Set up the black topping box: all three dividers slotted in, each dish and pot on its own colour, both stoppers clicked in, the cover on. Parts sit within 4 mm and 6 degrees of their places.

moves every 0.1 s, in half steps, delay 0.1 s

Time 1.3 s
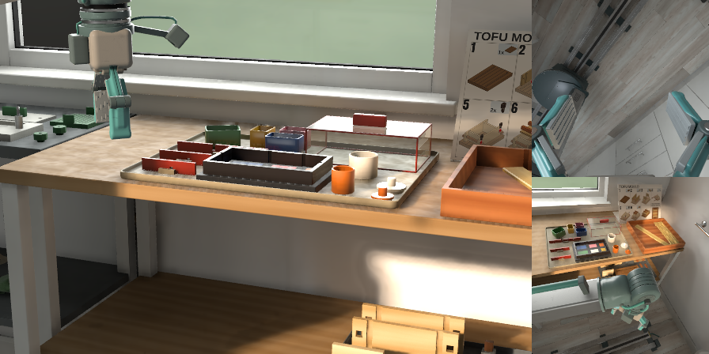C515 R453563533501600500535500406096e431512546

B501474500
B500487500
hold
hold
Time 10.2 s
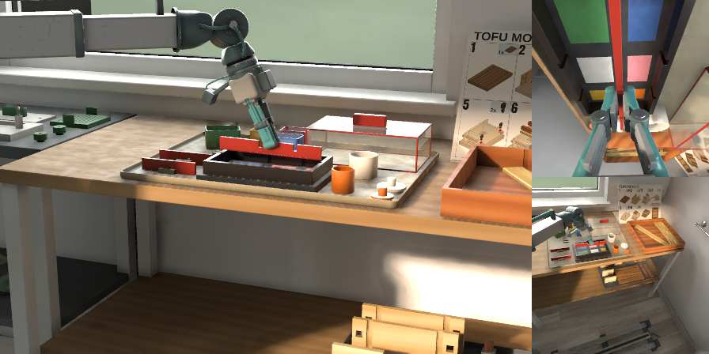C515 R501597670535593486536500593005e458545671

R502512500
R504514498
R502514500500500498500
R500514500497500494500
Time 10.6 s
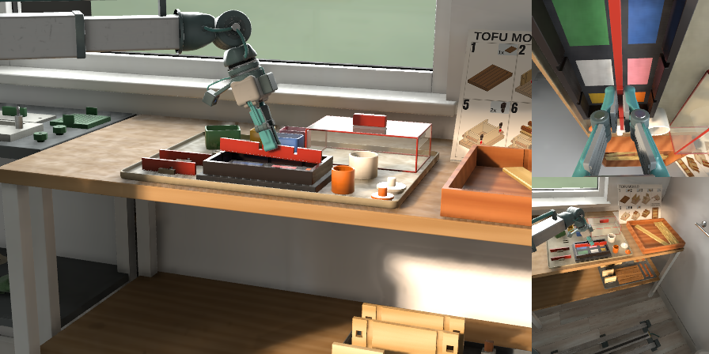C515 R502599670534593486536500593005e458547670

R500514500
R500514500
R500514500
R500516500
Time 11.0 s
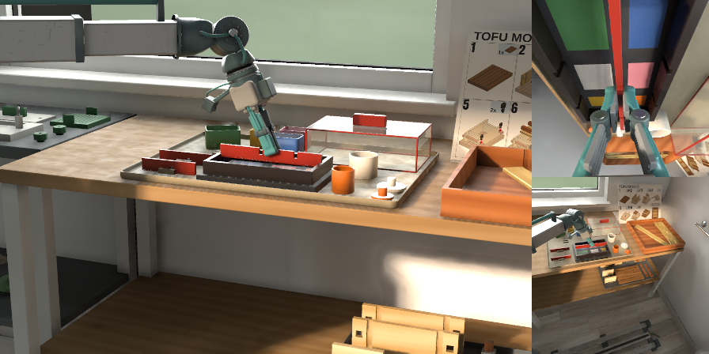C515 R502602670537592485536500593005e457549671

R500516500
R500516500
R500516500
R500514500
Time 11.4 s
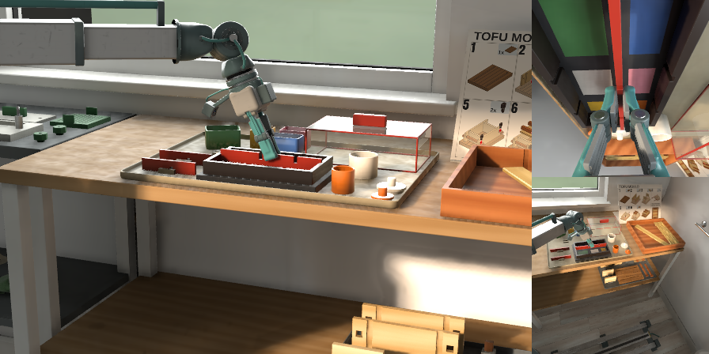C515 R502604670537592485536500593005e457551671

hold
hold
hold
R500502500500500500516
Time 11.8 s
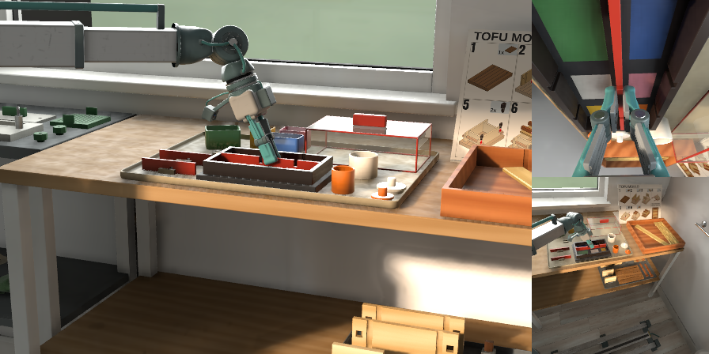C515 R502605670537592485536500593005e457552671

hold
hold
hold
hold
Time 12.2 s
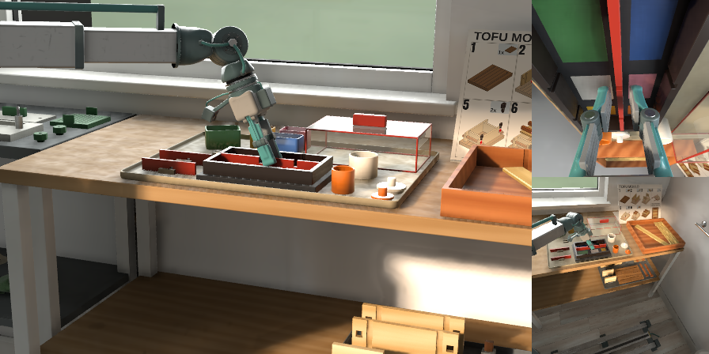C515 R502606670537592485536500593022e457552671

hold
R500498500
R500490500
R500478500
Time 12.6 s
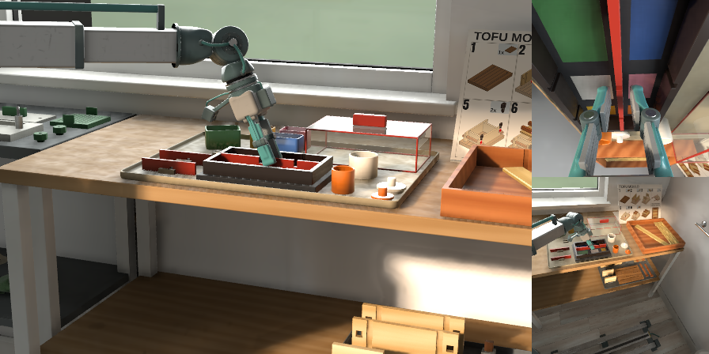C515 R502605670537592485536500593022e457552671

R492458505
R481442510500500500508
R460442522
R437452534
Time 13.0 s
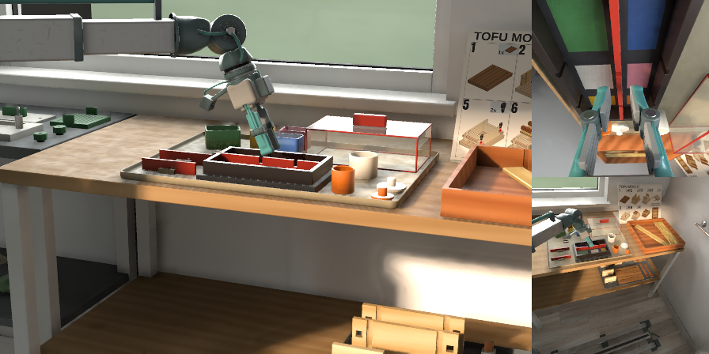C515 R499598671537592485536500593023e454545672

R409472551
R386488566
R371500575
R363508580502500502500
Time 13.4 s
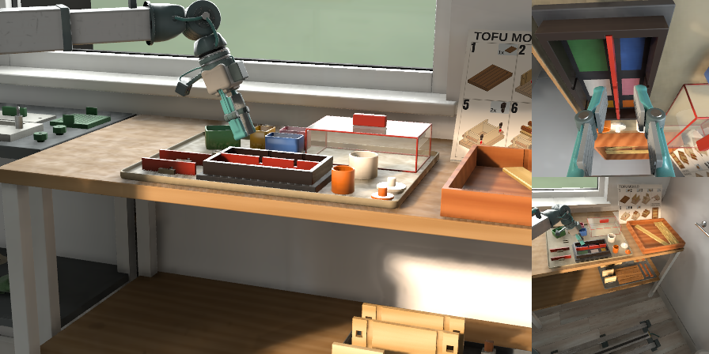C515 R483594681537592485536500593030e439543680

R365516578
R371520573
R388522561
R409522551
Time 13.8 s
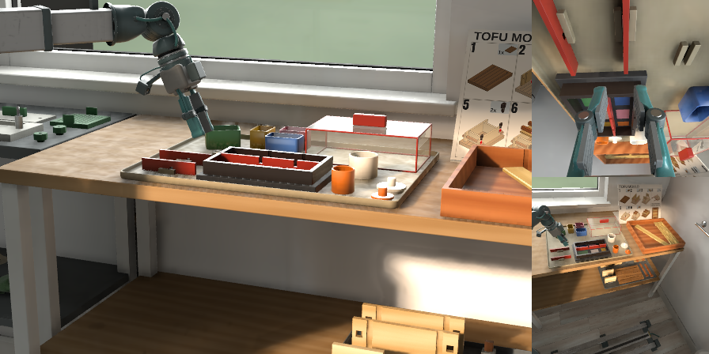C515 R462597693537592486536500593030e419545689

R437518534
R462512522
R481506512
hold
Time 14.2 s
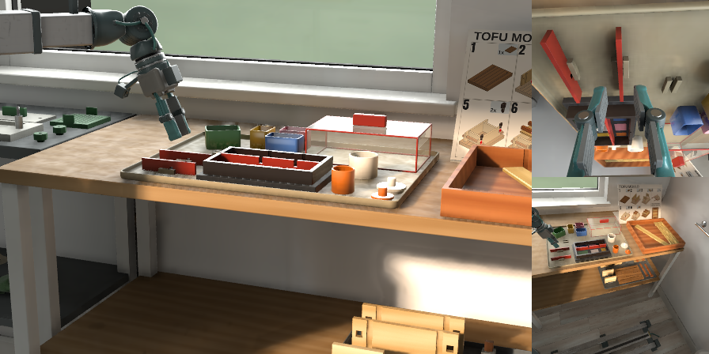C515 R453599698536592486536500593030e411547692

hold
hold
R500508500
R500520500
R500536500
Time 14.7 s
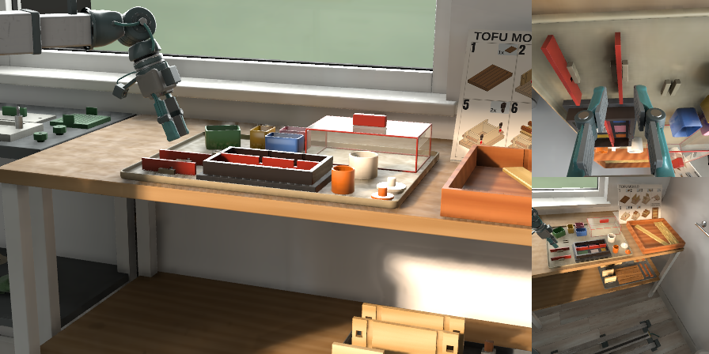C515 R453600698536592486536500593030e411548693

R500548500
R500546500
R500538500500500500470
R500522500
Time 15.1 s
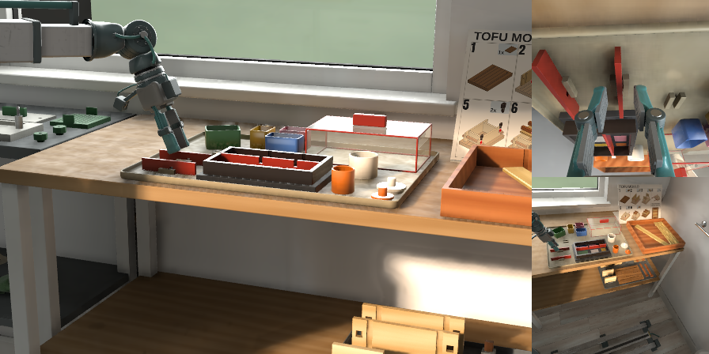C515 R453607698536592486536500593030e411553693

hold
hold
hold
hold
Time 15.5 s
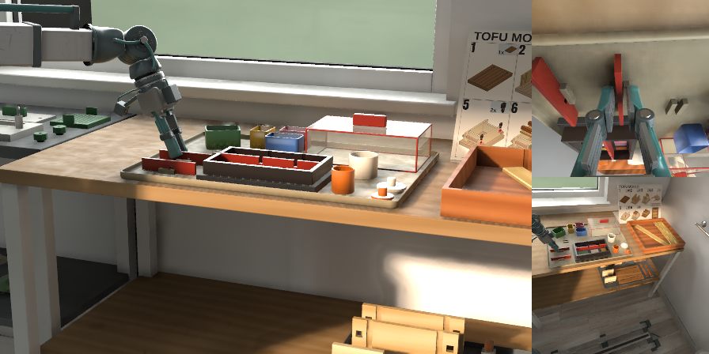C515 R453609698536592486536500593005e411555693

hold
hold
R500498500
R500488500
R500474498
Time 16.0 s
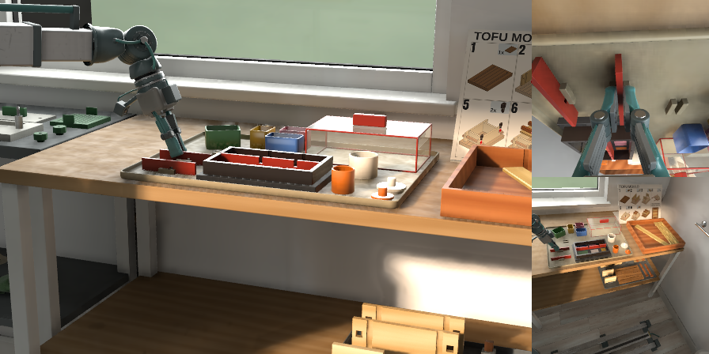C515 R453608698536592486536500593005e411554693

R506448495500494500500
R513428491500486500500
R526418481500472500500
R539424470500458500500
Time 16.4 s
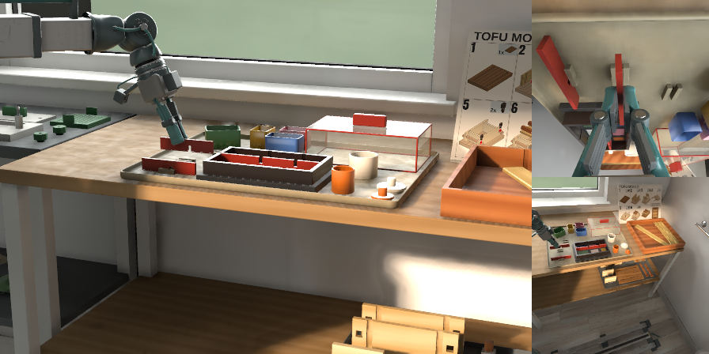C515 R456597696537592490527500596005e412546690

R556444456500442500500
R569466449500428500500
R577484442500418500500
R580494440500414498500
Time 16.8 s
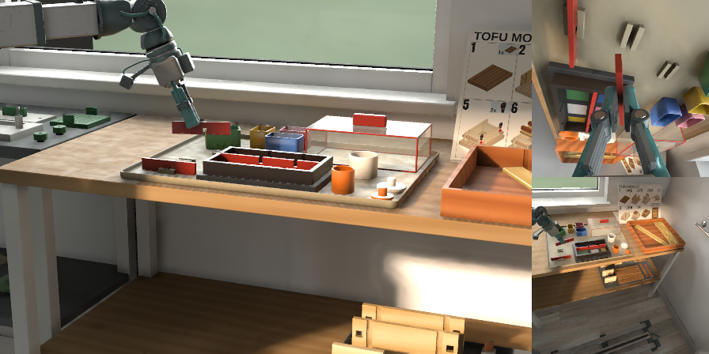C515 R466591688538593505488500599005e420540677

R582498438500412498500
R582498438500412498500
R582500438500410498500
R580500438500410498500
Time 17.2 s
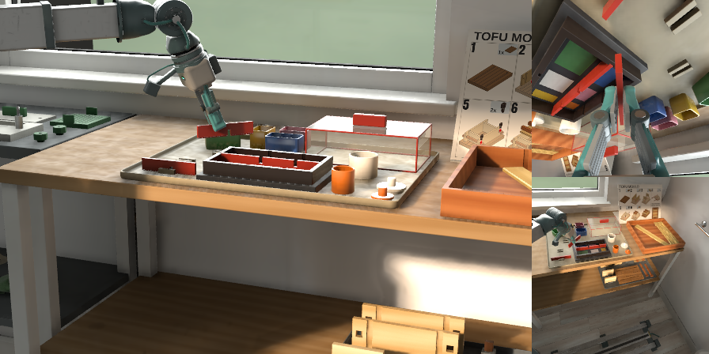C515 R478591679533592520448500585005e435540661

R576500438500414498500
R572504441500418500500
R561516450500430500500
R550528459500442500500
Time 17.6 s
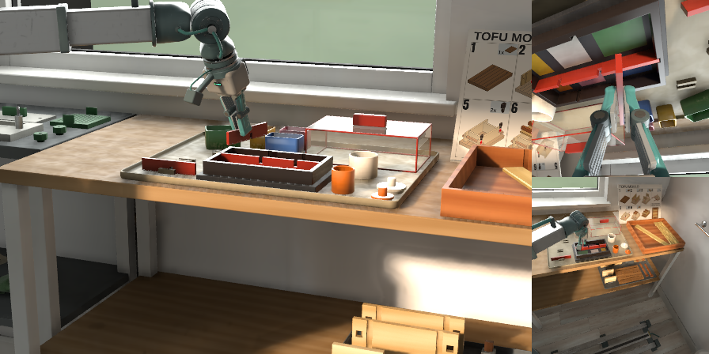C515 R491592669519592534413500550005e454540647

R533534473500460500500
R520532482500476500500
R509522493
hold
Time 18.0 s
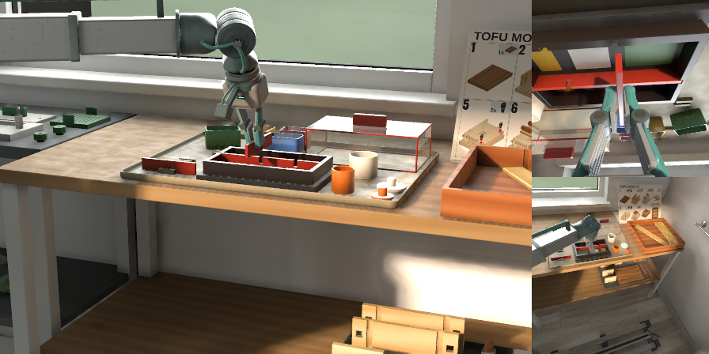C515 R494597666514592536407500537005e461545642

hold
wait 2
R500500500502498498500
R502500500508498497500
R502504498510498497500
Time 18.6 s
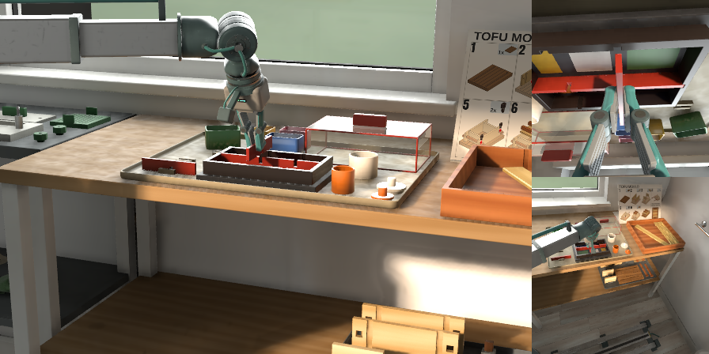C515 R494597666514592537407500537005e461545642

R502508498
R500512498
R498512498
R498512498498500500500
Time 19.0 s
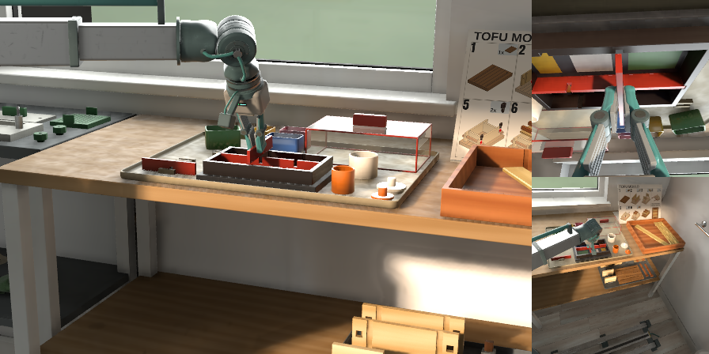C515 R495599665515590540407499536005e461547640

R502512500492500503500
R502512502490500503500
R502512502
R502514500
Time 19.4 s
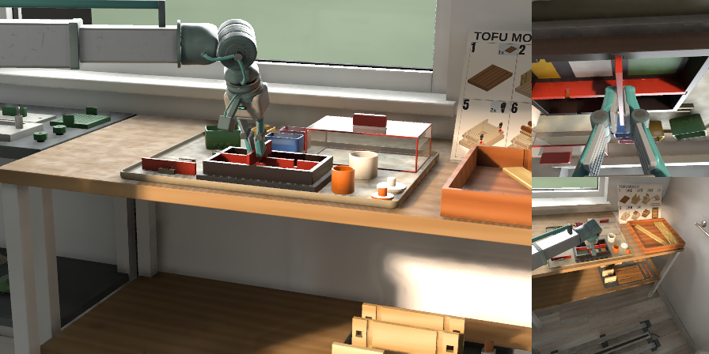C515 R495601665514592537407499536005e462548642

R502516500
R502516500
R502516500
R502516500
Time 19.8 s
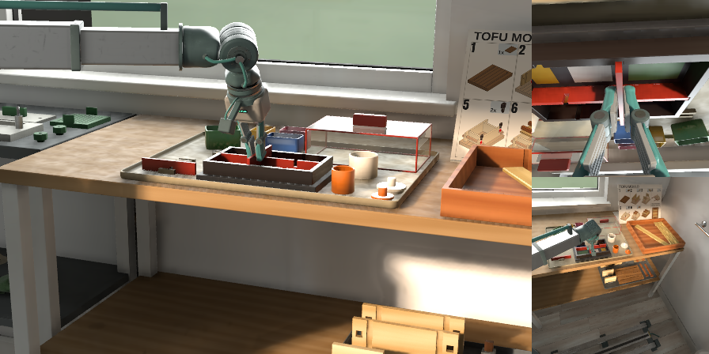C515 R495603666514592536407500536005e462550642

R502518500
hold
hold
R502504500
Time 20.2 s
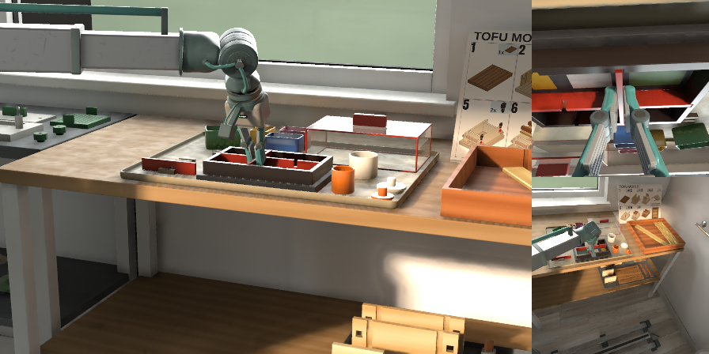C515 R495605666514592536407500536005e462552642

hold
hold
R502502500500500500516
hold
hold
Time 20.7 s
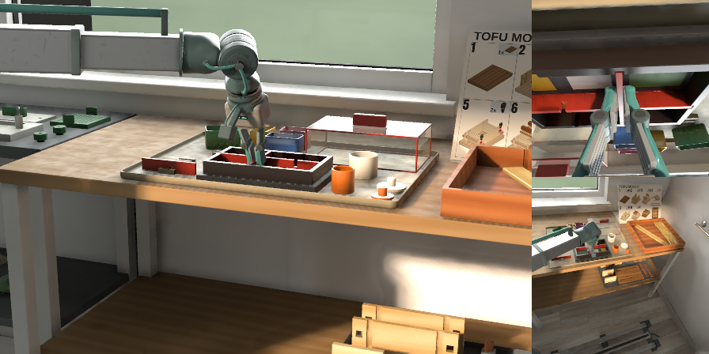C515 R495606665514592537407500536012e462552642

hold
hold
hold
R500498500
R500488500
